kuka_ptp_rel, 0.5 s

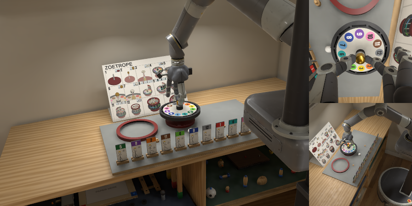R joints -31 52 -13 83 0 54 -3, 649 242 884, 0 0 -100, 100 3 0, 20, tips 0 -23 175, 30 98 175, 0 20 176, -30 98 175. Torso joints 812. Base. Camera -548 529 1414, 91 -13 -40, -17 -98 -7

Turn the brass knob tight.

PTP_REL {A1 -8.47, A2 2.38, A3 -13.32, A4 0.31, A5 13.73, A6 3.00, A7 46.98}
GRIP(4.5)
SET_thumb({thumb_x 0.0, thumb_y -1.4, thumb_z 0.8})
SET_index({index_x 0.0, index_y -2.4, index_z 0.9})
SET_middle({middle_x 0.0, middle_y -0.1, middle_z 0.9})
SET_ring({ring_x 0.0, ring_y -3.5, ring_z 0.9})
